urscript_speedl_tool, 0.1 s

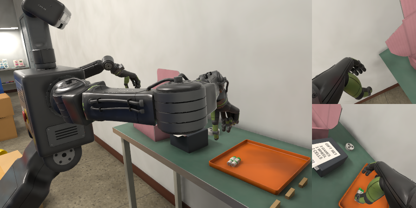R 207 328 769, 0 100 0, 64 0 77, 64, tips 15 7 125, 24 86 126, 6 86 125, -10 40 66, -21 39 59. L -155 269 1368, 14 98 11, -77 18 -61, 50, tips 15 -15 124, 21 -79 125, 4 -80 125, -12 -80 122, -27 -82 109. Base. Camera 435, -2 26 97, 100 8 0

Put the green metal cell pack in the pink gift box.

speedl(in_tool([-0.142, -0.023, 0.019, 0.01, 0.01, 0.03]), a=5) # right
rq_move(85) # right
set_thumb([0.000, 0.000, 0.000]) # right
set_index([0.000, 0.000, 0.000]) # right
set_middle([0.000, 0.000, 0.000]) # right
set_ring([0.000, 0.000, 0.000]) # right
set_little([0.000, 0.000, 0.000]) # right
speedl(in_tool([0.003, -0.001, 0.000, 0.00, 0.00, 0.00]), a=5) # left
rq_move(124) # left
set_thumb([0.000, 0.000, 0.000]) # left
set_index([0.000, 0.000, 0.000]) # left
set_middle([0.000, 0.000, 0.000]) # left
set_ring([0.000, 0.000, 0.000]) # left
set_little([0.000, 0.000, 0.000]) # left
set_base([0.000, 0.000, 0.00])
